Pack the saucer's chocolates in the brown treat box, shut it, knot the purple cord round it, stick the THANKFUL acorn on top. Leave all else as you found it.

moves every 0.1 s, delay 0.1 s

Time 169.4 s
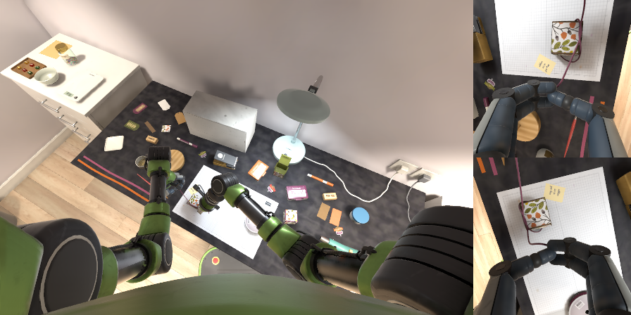C562 R464729315481595524562493578000t500497628i512502631m488502631e543654253 L431729333525596510448522418000t500503628i512497631m488498631e439654258 E500562

R504501508 L501501509498500500500
R506500510 L506500510
R507499512 L509499511499500500500
R507499512 L510499511
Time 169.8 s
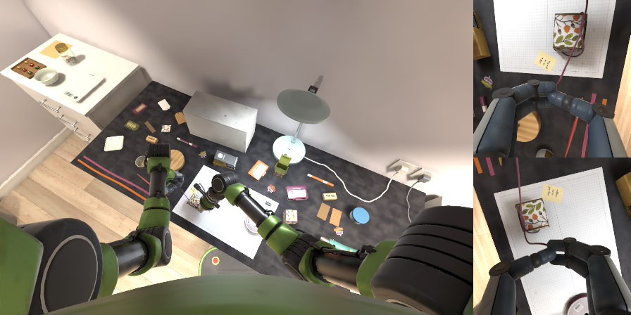C562 R465730317481595524562493578000t500497628i512502631m488502631e542654254 L430730336525596508448520417000t500503628i512497631m488498631e438654262 E500562

R505499509 L508499507
L505499504
hold
hold
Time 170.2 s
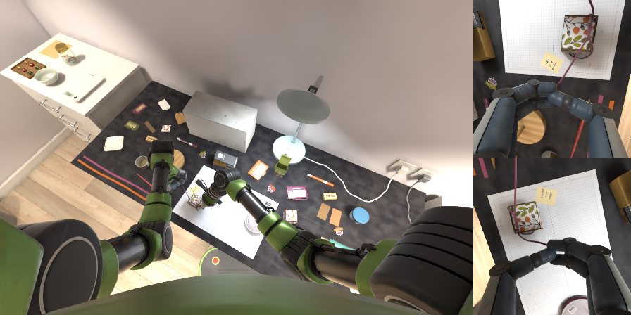C562 R467730320481595524562493578000t500497628i512502631m488502631e541654256 L433730338525596507448520417000t500503628i512497631m488498631e438653265 E500562

hold
R501497496 L498491494502504499500
R501494493 L496484489504508498500
R501492490 L495478485505511498500
